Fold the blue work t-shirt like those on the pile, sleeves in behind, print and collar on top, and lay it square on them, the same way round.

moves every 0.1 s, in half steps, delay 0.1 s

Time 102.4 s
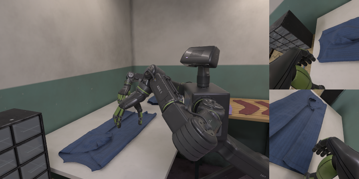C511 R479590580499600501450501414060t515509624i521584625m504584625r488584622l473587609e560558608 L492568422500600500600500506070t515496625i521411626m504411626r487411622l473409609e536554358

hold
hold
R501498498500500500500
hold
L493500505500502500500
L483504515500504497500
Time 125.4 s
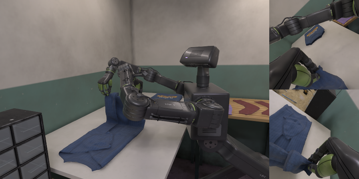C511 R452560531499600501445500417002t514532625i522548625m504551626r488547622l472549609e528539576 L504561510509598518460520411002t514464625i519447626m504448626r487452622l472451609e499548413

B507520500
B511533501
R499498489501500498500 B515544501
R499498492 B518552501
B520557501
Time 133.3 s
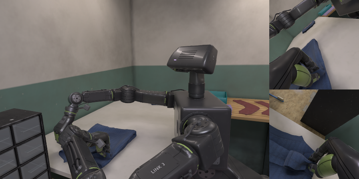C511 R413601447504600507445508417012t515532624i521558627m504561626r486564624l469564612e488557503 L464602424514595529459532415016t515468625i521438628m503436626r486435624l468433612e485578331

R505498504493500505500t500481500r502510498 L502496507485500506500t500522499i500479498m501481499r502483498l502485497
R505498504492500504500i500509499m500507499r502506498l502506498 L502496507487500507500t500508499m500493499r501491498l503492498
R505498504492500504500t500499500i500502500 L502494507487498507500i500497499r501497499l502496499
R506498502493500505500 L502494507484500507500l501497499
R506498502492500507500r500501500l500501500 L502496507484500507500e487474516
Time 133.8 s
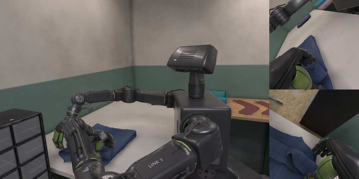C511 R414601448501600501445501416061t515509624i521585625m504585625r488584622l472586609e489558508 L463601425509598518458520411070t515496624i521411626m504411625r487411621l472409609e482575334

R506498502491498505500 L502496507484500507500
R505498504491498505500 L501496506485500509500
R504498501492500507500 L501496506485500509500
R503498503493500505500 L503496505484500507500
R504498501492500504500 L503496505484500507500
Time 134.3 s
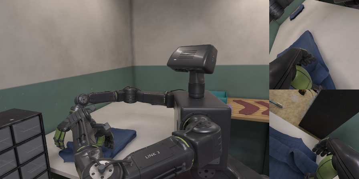C511 R415601448495600493446492416060t515510625i521584625m504584625r488585622l472587609e491560513 L463601426502600504457504410070t515496624i521411625m504411625r488410621l472409609e479569338

R506498502492500504500 L502498507487500507500
R506498502493500505500 L502496504488500506500
R504498501495500503500 L502496504491500505500
R503498503495500503500 L502496504491500505500
L503498503492500504500
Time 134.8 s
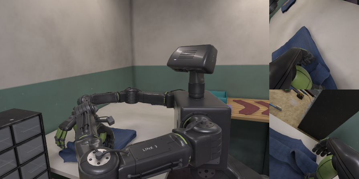C511 R415601448492599487446484417060t515510625i521584625m504584625r488585622l472587609e493563517 L463601427496600491458490410070t515496624i521411625m504411625r488410621l472409609e477564343

L502498501
L500498500499500502500
hold
hold
R503498500
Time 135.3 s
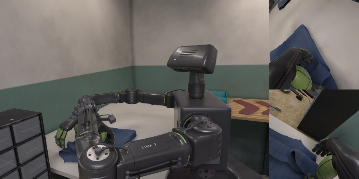C511 R415601448491599485447483417060t515510625i521584625m504584625r488585622l472587609e493563518 L463601427494599487458486410070t515496624i521411625m504411625r488410621l472409609e476563344

hold
R501498498499500502500 L501498498
R499498494497498503500 L498500493
R500498490495498503500 L494502488
R500498487 L493504487
R497498487497500503500 L493504487
R496498486497500503500 L491502485
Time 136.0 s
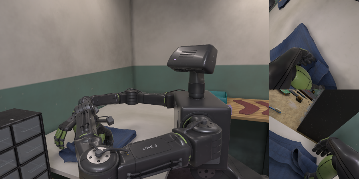C511 R415601446489598483448479417060t515509625i521584625m504584626r488585622l472587609e493564518 L461602425494599487458486410070t515496624i521411625m504411625r488410621l472409609e477564343

R497500487496500502500 L493500484
R497498487496500502500 L493500484
R499498486496500502500 L491500485
R497498485496500502500 L490500484
R496498486497500503500e496496492 L491498482
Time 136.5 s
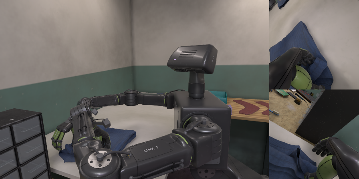C511 R413601442487597479448476418060t515509625i521584625m504584626r488585622l472587609e492566516 L459602420494599487458486410070t515496624i521411625m504411625r488410621l472409609e478565340

R496496486497500503500 L491498482e503494490
R497496485496500502500 L491498482
R497494485495500503500 L490498484
R499500486 L491500482
R497498485497500503500 L491498482
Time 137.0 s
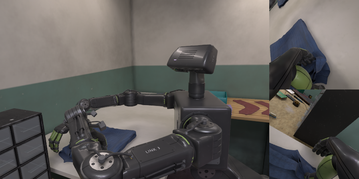C511 R412601437485596476449472419060t515509625i521584625m504584626r488585622l472587609e491566513 L455602415494599487458486410070t515496624i521411625m504411625r488410621l472409609e480564337

R497498485496500502500 L491498482
R496496486496500502500 L491498482
R496496486496500502500 L490498484
R497498485497500503500 L490498481
R495498483497500503500 L490498481
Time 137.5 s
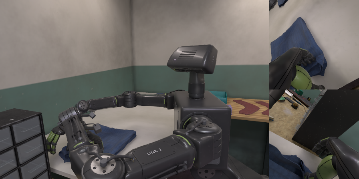C511 R410601433484595473450469420060t515509625i521584625m504584626r488585622l472587609e490567510 L452602411494599488458486410070t515496624i521411625m504411625r488410621l472409609e481565335

R494496485496502502500 L490500481
R496496486495502503500 L491500482
R497498485 L491498482
R498498483497498503500 L490498481
R497496485496500502500 L490498481
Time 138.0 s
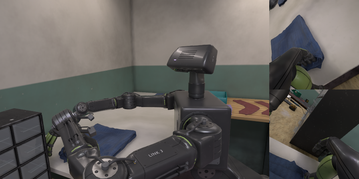C511 R408600429481594471450465421060t515509625i521584625m504584626r488585622l472587609e489568507 L449603405494599488458486410070t515496624i521411625m504411625r488410621l472409609e482565333

R496496486496500502500 L488498483
R495498483496500502500 L488498483
R495498483497500503500 L490498481
R496496486496500505500 L490498481
R497492487 L493492484
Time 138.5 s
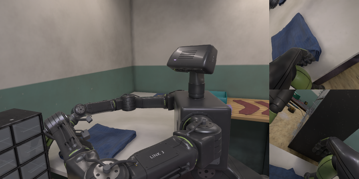C511 R406600424479592467451461422060t515509625i521584625m504584626r488585622l472587609e488570503 L445603399494599488458486410070t515496624i521411625m504411625r488410621l472409609e483566331

R498486493 L496486489
R500476497e499496492 L497478495e499484502
R501470498e499486494 L498470496
R503468500e497480495 L501466498
R502468501e497482495 L502468501
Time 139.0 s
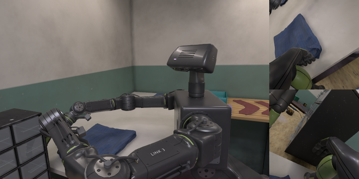C511 R406595422479592467451460422060t515509625i521584625m504584626r488585622l472587609e487568501 L444598397494599488458486410070t515496624i521411625m504411625r488410621l472409609e483563331

R503476503e498486499 L502478501
Re500490500 L502486501
hold
hold
R502498501
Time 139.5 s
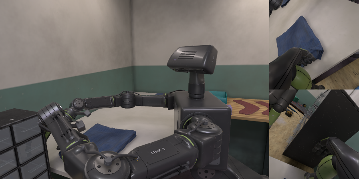C511 R406592422479592467451460422060t515509625i521584625m504584626r488585622l472587609e487565502 L444594397494599488458486410070t515496624i521411625m504411625r488410621l472409609e483561332

hold
hold
R505496504 L506496505500494500500t500498500i500501500r500505500l500504500
R505496507501500498500 L508492509501488498500t500490500i500505500m500502500
R505494509 L508490509503484500500t500497500i500502500m500501500l500502500
R504494508501500498500 L509490508502484501500t500490500i500506500m500504500
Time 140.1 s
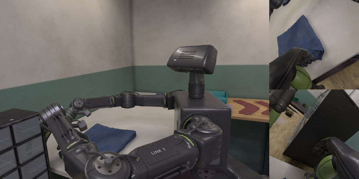C511 R406591423479592467451461422060t515509625i521584625m504584626r488585622l472587609e487564502 L445593398495599488463487408063t515491624i521414625m504411625r488415621l473416611e484561331

R505494509503500500500 L511490509502482501500t500501500i500502500m500504500
R507494508503500500500 L511490512503482500500t500493500i500504500m500502500
R507494511503500497500 L511488512503480500500t500503500i500499500m500501500
R507496511503498497500 L511488512502480501500t500503500m500501500
R505494509 L511488512502478501500
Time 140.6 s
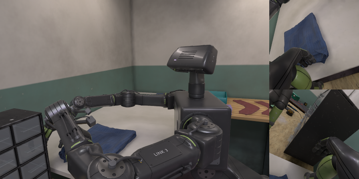C511 R407591425481593469451464421060t515509625i521584625m504584626r488585622l472587609e487563503 L447591400497599489478489403055t515486625i521417625m504415625r488415621l473416611e485561328

R505494509503500500500 L510488513503476500500
R507494511504500498500 L513488513503476500500
R508494512504498498500 L513490513503476500500e510490488
R506494512504498498500 L511490514503474500500
R506494512503500497500 L511490514503472500500
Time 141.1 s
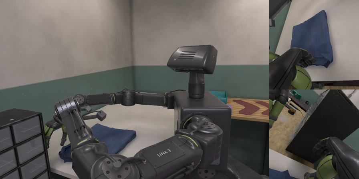C511 R408590427482594472451467419060t515509625i521584625m504584626r488585622l472587609e488562504 L450589403499600491499491400060t515490625i521416625m504416625r488415621l473416611e488559325

R508494512503500497500 L514490514504472501500
R507492513504498498500 L514490514504472501500
R506494512504498498500 L513490516503470500500
R507496511504500498500 L512492517503470500500
R507494513505500497500 L513494516502470501500
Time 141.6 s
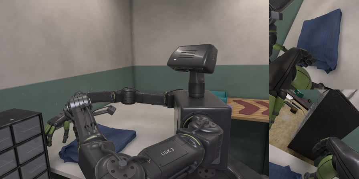C511 R409589430485596475451471418060t515509625i521584625m504584626r488585622l472587609e488560505 L453587407502600494526493404060t515490625i521416625m504416625r488415621l473416611e490557323

R507494513505498497500 L513494516502468501500
R507494511504498498500 L515494517503468503500e503486500
R507494511504498498500 L515496520503468503500e502482501
R507496513504500498500 L515494520502468501500
R506496515504500498500 L515494520502468501500
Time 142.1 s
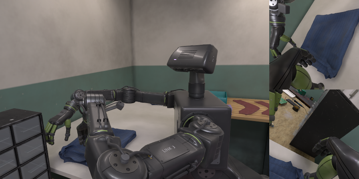C511 R411588434488597479451476416060t515509625i521584625m504584626r488585622l472587609e489558506 L456586412502600497556496417060t515491625i521416625m504416625r488415621l473416611e490553323

R506496515505498497500 L513496519502466501500
R506496512504498495500 L513496519502466501500
R507496511503498497500 L513496519502466501500
R507496511504500498500 L513496519500466503500
R506496512504500498500 L512496517500468503500
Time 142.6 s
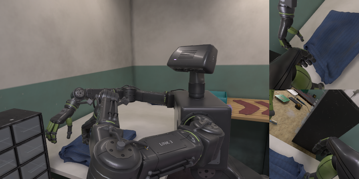C511 R412588437491598483452481415060t515509625i521584625m504584626r488585622l472587609e489557507 L459586416502600498579498439060t515491625i521416625m504416625r488415621l473416611e487549328

R506498512505498497500 L511496514502468501500
R506498512505498497500 L510498513502468501500
R507496511504498498500 L508496512502468501500e487478528
R506498512504498498500 L508496509502468501500e489478530
R505498509504498498500 L507498508500468503500e488480531
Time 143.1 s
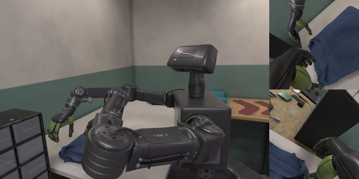C511 R413588440493599487452486413060t515509625i521584625m504584626r488585622l472587609e489556507 L461585420501600500594499465060t515491625i521416625m504416625r488415621l473416611e483544336

R505498509504498498500 L504500508499468502500
R505498509504500498500 L504500508500468500500
R504498511504500498500 L505500507500470500500
R505498509504498498500 L505500507500472500500
R504498508504498498500 L505502507500472500500
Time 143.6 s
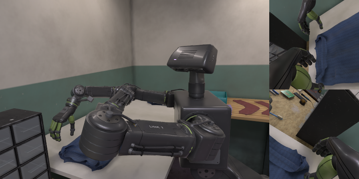C511 R414588442495599491453490412060t515509625i521584625m504584626r488585622l472587609e489555507 L462586421500600500600500492060t515491625i521416625m504416625r488415621l473416611e481541343

R505498507504498498500 L503502505500472500500
R505498507504498498500 L503502505500474500500e493488531
R504498508504500498500 L503502505500474500500e500474528
R504500508504500498500 L502502504500476500500e504468527
R505500507 L502502504500478500500e507466526
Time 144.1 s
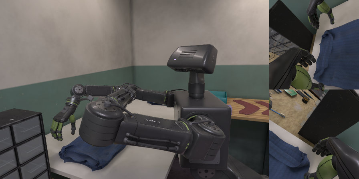C511 R415588445498600495454494412060t515509625i521584625m504584626r488585622l472587609e489554506 L463587423500600500598500520060t515491625i521416625m504416625r488415621l473416611e479535353

R503498505503498500500 L502504504500478500500e507466526
R503498505504498498500 L500504503500478500500e510466526
R503500505 L502502501500480500500e510468526
R503500505501500498500 L502502501500480500500
R503500505503500500500 L502502501500482500500e504486521
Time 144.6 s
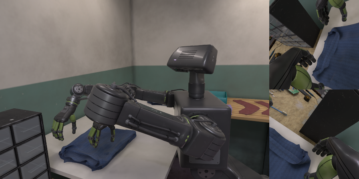C511 R415588446499600497455497411060t515509625i521584625m504584626r488585622l472587609e489554506 L463588424500600500592500539060t515491625i521416625m504416625r488415621l473416611e481527359

R505500504504498498500 L502502501499484502500
R505498504 L500500500499484502500e505484519
L500502500500486500500
L500500500500492500500e505490509
R502500501
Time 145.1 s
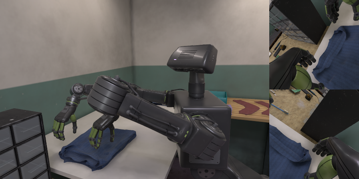C511 R415589448500600499455499410060t515509625i521584625m504584626r488585622l472587609e489553505 L462589424500600500586500552060t515491625i521416625m504416625r488415621l473416611e482524363

hold
hold
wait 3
R501498498
L503498497
hold
